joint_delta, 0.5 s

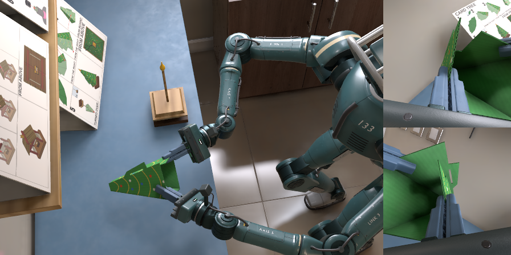R joints 79 37 -86 99 -19 -49 -120, 665 -97 204, 97 23 11, 12 -79 60, 1. L joints 80 22 -73 60 -40 19 -102, 716 -5 220, 59 -80 -3, -64 -45 -62, 2. Torso joints 264. Base. Camera 788 612 1572, -14 -49 -86, -93 36 -5

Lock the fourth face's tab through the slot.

R519516498522543491477499 L495498512495506516492498
